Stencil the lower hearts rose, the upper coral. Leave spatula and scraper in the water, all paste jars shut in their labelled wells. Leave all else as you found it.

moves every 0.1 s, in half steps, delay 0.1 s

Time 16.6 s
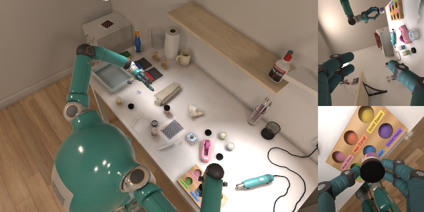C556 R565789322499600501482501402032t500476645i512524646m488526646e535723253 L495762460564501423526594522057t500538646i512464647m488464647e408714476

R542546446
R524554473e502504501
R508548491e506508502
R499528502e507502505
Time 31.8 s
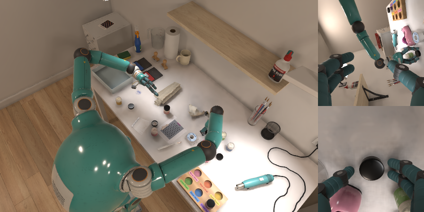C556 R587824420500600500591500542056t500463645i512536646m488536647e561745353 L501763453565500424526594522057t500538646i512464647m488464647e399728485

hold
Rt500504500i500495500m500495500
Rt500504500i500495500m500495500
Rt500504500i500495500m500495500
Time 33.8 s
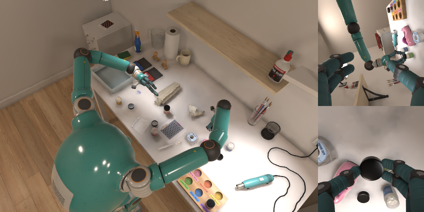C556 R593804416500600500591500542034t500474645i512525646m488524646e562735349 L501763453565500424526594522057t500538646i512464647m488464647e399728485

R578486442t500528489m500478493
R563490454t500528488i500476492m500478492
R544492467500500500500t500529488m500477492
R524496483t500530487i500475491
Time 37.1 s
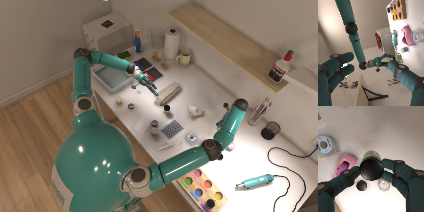C556 R601789414490599509593506536033t500475644i512525646m488524646e564730345 L501763453565500424526594522057t500538646i512464647m488464647e399728485

R388460503542530555500
R387462505541530557500
R387464505540526559500
R387464505536522564500e502534419
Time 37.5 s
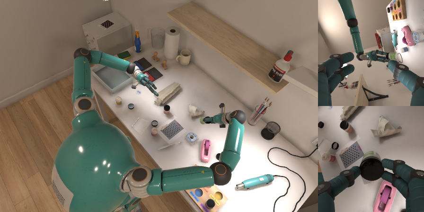C556 R574778415458578546591537520033t500475644i512525646m488524646e569733319 L501763453565500424526594522057t500538646i512464647m488464647e399728485

R386464507532518566500
R388466508531516568500 L502500497
R391468507532514566500 L516500480
R398472507530512562500 L533500459
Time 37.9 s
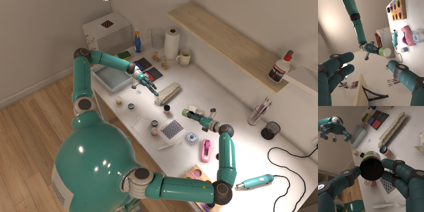C556 R552770417440545566572566521033t500475644i512525646m488524646e569741304 L501763453565500424526594522057t500538646i512464647m488464647e399729485

R419478505522510549500 L546500447
R443486505515506535500 L551500440
R472492502509502518500 L546500444
L535500456e535500502
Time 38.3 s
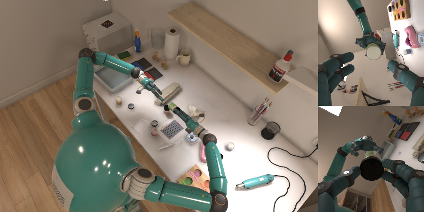C556 R531763418435503576541586531033t500475644i512525646m488524646e567755298 L510762442565500424526594522057t500538646i512464647m488464647e406730486

L519500476
hold
L500504500
hold
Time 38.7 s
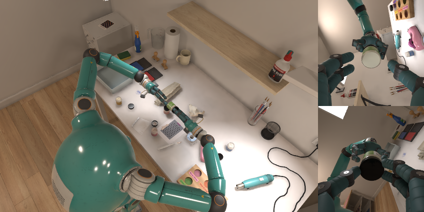C556 R530763418435500576538587532033t500475644i512525646m488524646e567756298 L515763436565500424526594522057t500538646i512464647m488464647e411730486

L504500498t500502500i500498500m500498500
L516500484
L529502472
R500500500 L534502465
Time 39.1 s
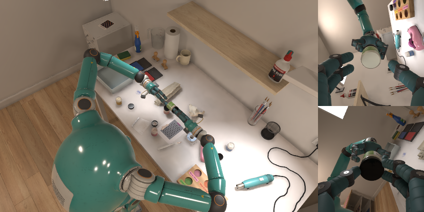C556 R530763418435500576538587532033t500475644i512525646m488524646e567756298 L516763435565500424526594522059t500539646i512462647m488462647e412731486

L531502468
L519502479
hold
hold
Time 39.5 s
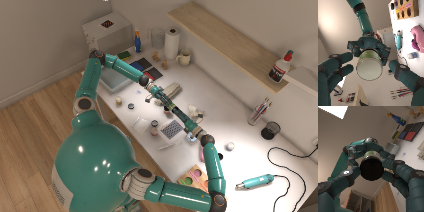C556 R530763418435500576538587532033t500475644i512525646m488524646e567756298 L523763428565500424526594522060t500539646i512462647m488462647e419733486

hold
Lt500495500i500505500m500505500
hold
Lt500495500i500505500m500505500
Lt500495500i500505500m500505500
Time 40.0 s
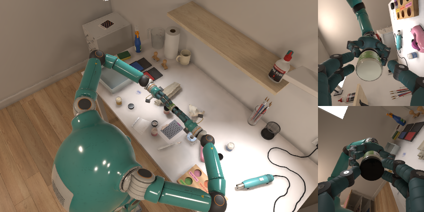C556 R530763418435500576538587532033t500475644i512525646m488524646e567756298 L523763428565500424526594522054t500536646i512465647m488465647e418733486

Lt500495500i500505500m500505500
Lt500495500i500505500m500505500
Lt500495500i500506500m500506500
Lt500494500i500506500m500506500
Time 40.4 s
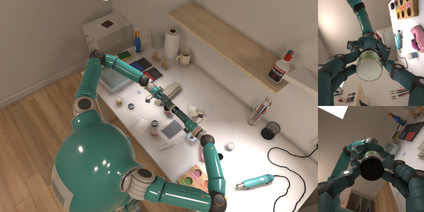C556 R530763418435500576538587532033t500475644i512525646m488524646e567756298 L523763428565500424526594522043t500530646i512470647m488470647e418733486

Lt500494500i500506500m500506500
Lt500494500i500506500m500500499
Lt500499500i500506500
Lt500488496i500509497m500511497
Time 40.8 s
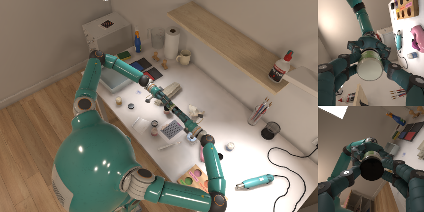C556 R530763418435500576538587532033t500475644i512525646m488524646e567756298 L523763428565500424526594522034t500525646i512476647m488473647e418733486

Lt500477490i500518493m500521494
Lt500476490i500518493m500521494
Lt500476490i500518493
hold
Rt500530487i500473489
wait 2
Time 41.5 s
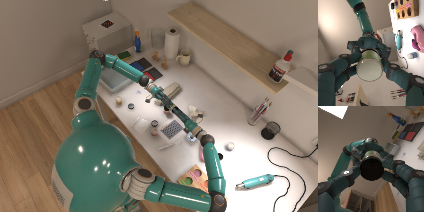C556 R530763418435500576538587532033t500475644i512525646m488524646e567756298 L523763428565500424526594522030t500523645i512478646m488475646e418733486

R500498500476502532500 L500500500526502469500
R500498500451502561500e505472503 L502500501551502440500
R500498500441500571500 L502500501559500429500t500476490i500519493m500521494e493518503
R501498503440500573500 L502500501560500427500
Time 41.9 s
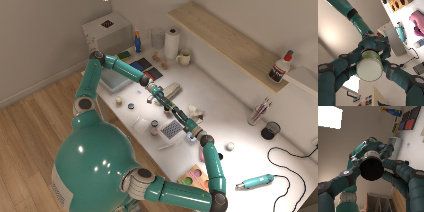C556 R530763418436500577511599510033t500474645i512525646m488524646e567753298 L523763428564500423551575542030t500523645i512477646m488474646e418735487

R502496501440500573500 L500498500560500427500
R502498501440500573500e503468509 L501498498560500427500
R501498503440500573500 L501498498560500427500t500474489i500520493m500522493
R501498503440502573500 L501498498560500427500t500471486i500523491m500525491
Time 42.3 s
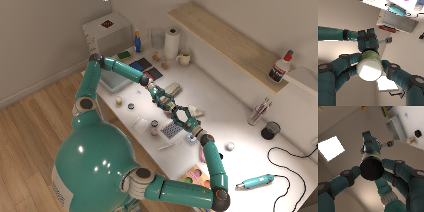C556 R530762419435500576465589470033t500474644i512525646m488524646e568747300 L523763429564500423575522563030t500523645i512478646m488475646e416740487

R501500503440502573500 L499500497560500427500t500468484i500525490m500527490e494522501
R501500503440500573500e502470508 L499500497560502427500
R503498502440500573500 L498498496561502428500
R502496504444500568500 L498498496558500430500t500469485
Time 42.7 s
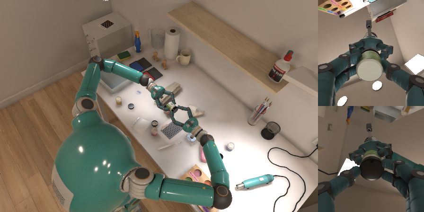C556 R530763419436500577429537440033t500475644i512525646m488524646e568741302 L523763429565500424568453557030t500523645i512478646m488475646e415746487

R501500503457500553500 L499502494545500446500
R502498501471500538500 L499502494532502464500
R502498501477500530500e500486507 L498500496524502473500
R502498504478500529500 L498502496523502474500
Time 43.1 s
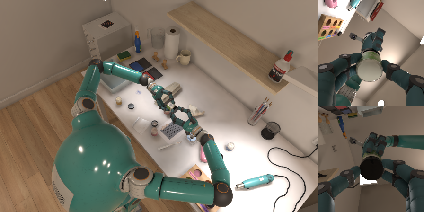C556 R530763419435500576425482436033t500475644i512525646m488524646e568737303 L524762429565500424538413532028t500523645i512479646m488475647e413751487

R502498504477502526500 L496502495524502473500
R503500502479502524500 L497502493523502474500
R503498502486502517500 L497502493514502483500i500520492m500528490
hold
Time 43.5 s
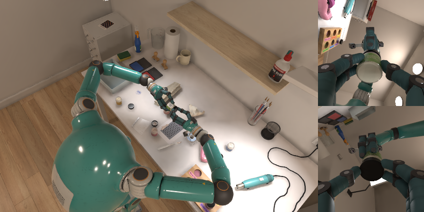C556 R530763419435500576430460441033t500475645i512524645m488525646e568735304 L524762429565499424521404519027t500522645i512482646m488474647e413753487

hold
hold
Lt500484494i500510496m500515495
Lt500501500i500501500m500501500
Ri500475491m500474490 Lt500501500i500499500m500499500
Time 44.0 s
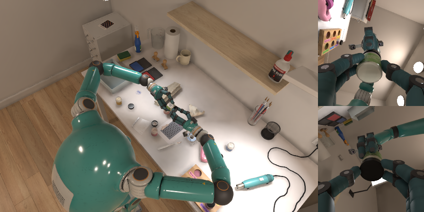C556 R530763419435500576431459441033t500475645i512523645m488525646e568735304 L524762429565499424520404518028t500523645i512481646m488474647e413754487

Lt500502500i500497500m500497500
Lt500502500i500496500m500496500
Lt500506500i500489500m500493500
Lt500514500i500481500m500490499
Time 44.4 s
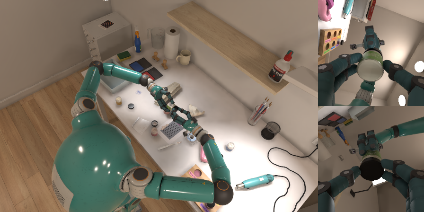C556 R530762419436500577431457442033t500474645i512524645m488525646e568735304 L523762428565499424519403517037t500528645i512477646m488470647e413754487

Lt500515500i500484500
Lt500508500i500492500m500496499
Lt500501500
L489500512
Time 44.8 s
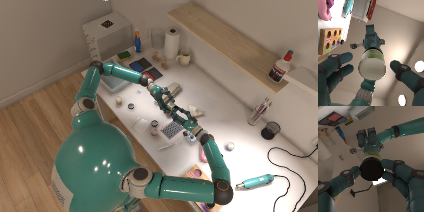C556 R530762419436500577430458442033t500475645i512524645m488525646e568735304 L523762428564500424520403517062t500541645i512462646m488462646e413754487

L472500534t500498500
R508500488 L459500549486500517500
R524500465 L455500552464500546500
R538506434496496488500 L458500547445500566500e464454500
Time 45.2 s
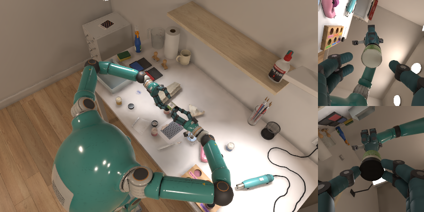C556 R531762418436500577430458442033t500475645i512524645m488525646e568735303 L517762436565500424529407524060t500539645i512462646m488462646e407752487

R543516406488492468500 L467500538434500578500e477454499
R538524392480488445500 L473500532431500583500
R527532387474482429500 L474500528432502582500
R518538386469478421500 L472502530432502582500
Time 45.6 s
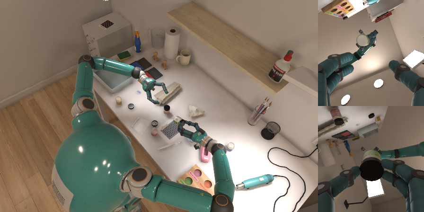C556 R540767397435527571424474441033t500475645i512524645m488525646e563726289 L510762444565500424570459559060t500539645i512462646m488462646e401743486

R518542386467476417500 L472502530431500583500
R519544384463470419500 L472500530429500585500
R519544384460462424500 L472500530429500585500e488474497
R520544385455456428500 L474500531432500585500e491472496
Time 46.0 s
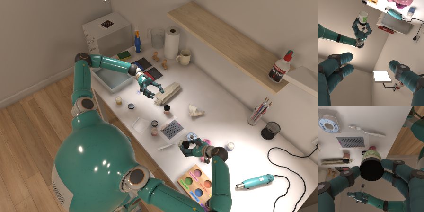C556 R544778371455576547430503428033t500475645i512524645m488525646e553719273 L503762450564500424570539559060t500539645i512462646m488462646e397738486

R520546385451454430500 L476500527436500580500e488480497
R517550398455458438500 L480500522445500566500e491488499
R512566419462466452500 L484504516459500549500e497492498
R507570447474476467500 L490500510475500529500
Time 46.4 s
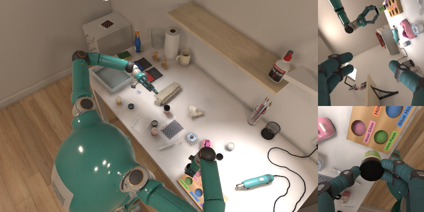C556 R550789347490599509458504409033t500475645i512524645m488525646e549719268 L498763456565500424534589529060t500539645i512462646m488462646e395733485

R503566475489488485500 L497500505489502512500
R499550494
R500524500 L501500498500500500500
hold
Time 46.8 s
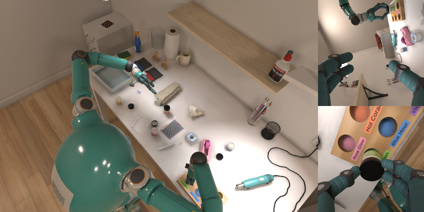C556 R550802342500600500466500406033t500475645i512524645m488525646e551721270 L498763457564500423526594522060t500539645i512462646m488462646e395732484

L500500500
hold
R500502500501500506500
R505508496508500517500
R509514494512500525500
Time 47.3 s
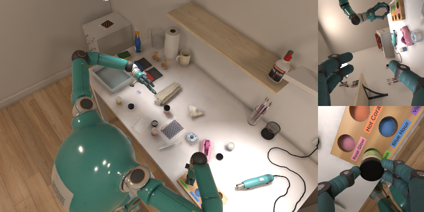C556 R550802342498600501466500406033t500475645i512524645m488525646e551721270 L498763457564500423526594522060t500539645i512462646m488462646e395732484

R509516494514500526500
R508516496511500522500
R504516498
R503514499
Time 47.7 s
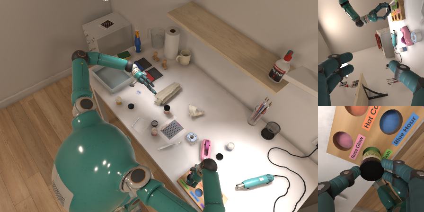C556 R552806341480598509465502406033t500475645i512524645m488525646e549722266 L498763457564500423526594522060t500539645i512462646m488462646e395732484

R507510497
R507506497498500496500
R499504502496500488500
R491504503495500482500
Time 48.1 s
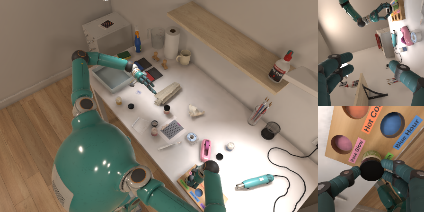C556 R553808341480598509465502406033t500475645i512524645m488525646e550722267 L498763457564500423526594522060t500539645i512462646m488462646e395732484

R487506505494500481500
R489510505494500484500
R492512504
R494512501498500499500
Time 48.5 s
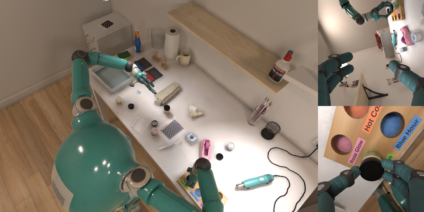C556 R551810341493600505466503406033t500475645i512524645m488525646e551722269 L498763457564500423526594522060t500539645i512462646m488462646e395732484

R497510501
R500508500
hold
hold
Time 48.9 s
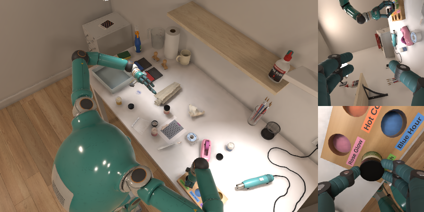C556 R550812342493600505466502406033t500475644i512524645m488525646e552722270 L498763457564500423526594522060t500539645i512462646m488462646e395732484

Rt500518494i500486496m500485495
Rt500502500i500498500m500498500
Rt500499500i500501500m500501500
Rt500498500i500502500m500502500
Rt500497500i500503500m500503500
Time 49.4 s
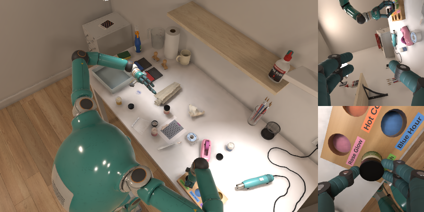C556 R550812342493600505466502406035t500473645i512525646m488526646e552722270 L498763457564500423526594522060t500539645i512462646m488462646e395732484

Rt500493500i500507500m500507500
Rt500490500i500510500m500511500
Rt500493500m500508500
Rm500504500
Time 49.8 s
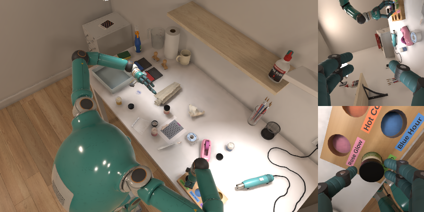C556 R550812342493600505466502406046t500468645i512530646m488531646e552723270 L498763457564500423526594522060t500539645i512462646m488462646e395732484

Ri500502501
R500488500
R500464500
R505438506500498500500
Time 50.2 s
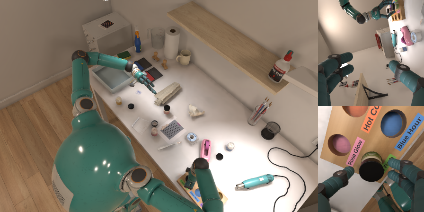C556 R550811342493600505466502406057t500463645i512536647m488537646e552722270 L498763457564500423526594522060t500539645i512462646m488462646e395732484

R520418516500492500500
R545426533499484497500
R574464555498474496500
R594498572498466496500
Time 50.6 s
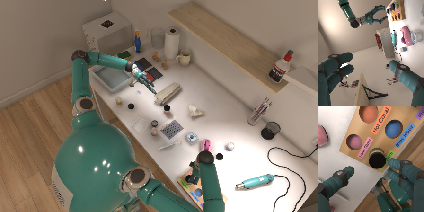C556 R555796345494600504472503404057t500463645i512536647m488537646e551720270 L498762457564500423526594522060t500539645i512462646m488462646e395732484

R600512576498464496500e549496592
R600514573499464494500
R600512573499464494500
R598514572499466494500
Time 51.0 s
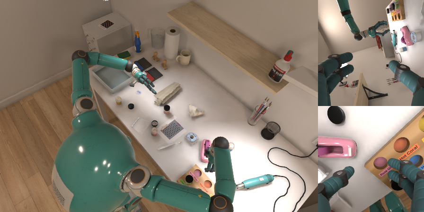C556 R576796361496600501498501400057t500463645i512536647m488537646e561720289 L498763457564500423526594522060t500539645i512462646m488462646e395732484

R597514571500466493500
R580520557499472494500e517518582
R550528537501482496500
R525526517501492496500
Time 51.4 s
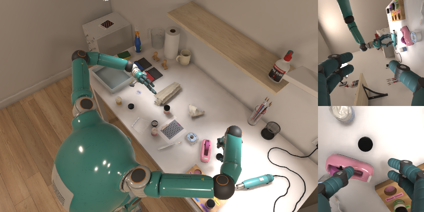C556 R596800376498600500522500402057t500463645i512536647m488537646e567724309 L498763457564500423526594522060t500539645i512462646m488462646e395732484

R509516504
hold
R500502500500500500500
hold
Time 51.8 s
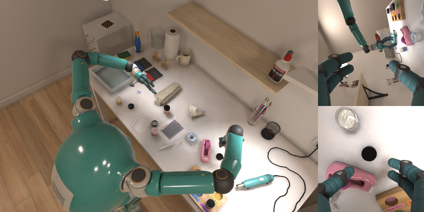C556 R599803379500600500526500403057t500463645i512536647m488537646e568726313 L498763457564500423526594522060t500539645i512462646m488462646e395732484

hold
R501528503
R503556507
R502572508
R502572508
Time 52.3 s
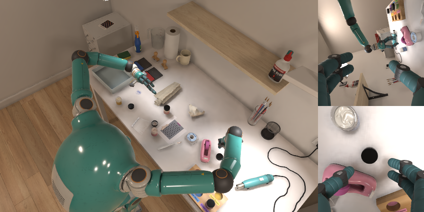C556 R599809379500600500526500403057t500463645i512536647m488537646e568729314 L498763457564500423526594522060t500539645i512462646m488462646e395732484

R502564504
R502550501
R500528500
hold
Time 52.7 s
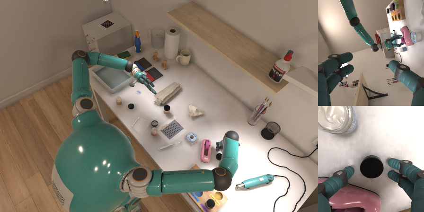C556 R600823380500600500526500403057t500463645i512536647m488537646e569736318 L498763457564500423526594522060t500539645i512462646m488462646e395732484

hold
hold
Rt500505500i500495500m500495500
R500500500
Rm500495500
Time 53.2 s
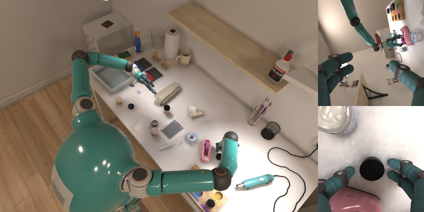C556 R600824380500600499526499403054t500465645i512536647m488535647e569736318 L498763457564500423526594522060t500539645i512462646m488462646e395732484

Rt500504500i500495500m500495500
Rt500504500i500495500m500495500
Rt500504500i500495500m500495500
Rt500504500i500495500m500495500
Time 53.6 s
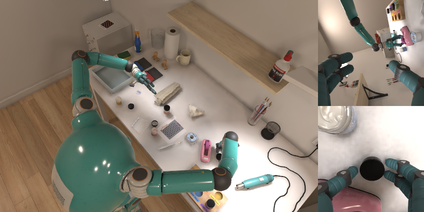C556 R600824380500600500526500403045t500469645i512532647m488530647e569736318 L498763457564500423526594522060t500539645i512462646m488462646e395732484

Rt500504500i500495500m500495500
Rt500504500i500495500m500499500
Rt500499500i500495500
Rt500501500i500499500m500498500
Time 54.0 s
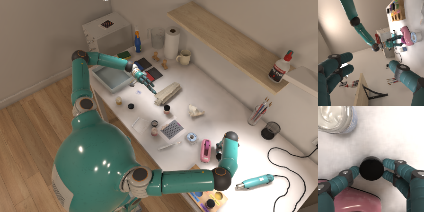C556 R600824380500600500526500403038t500472645i512528647m488527647e569736318 L498763457564500423526594522060t500539645i512462646m488462646e395732484

Rt500513496i500490497m500489497
Rt500526491i500482494m500480494
R500496500t500533485i500475491m500474490
R500480500
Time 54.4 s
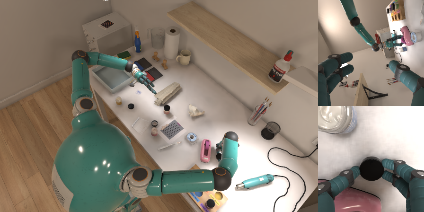C556 R599824380500600500526500403034t500474645i512526646m488525646e569736318 L498763457564500423526594522060t500539645i512462646m488462646e395732484

R500456500i500475491m500473490
R502428504e495464489
R507412507e493456495
R524422526
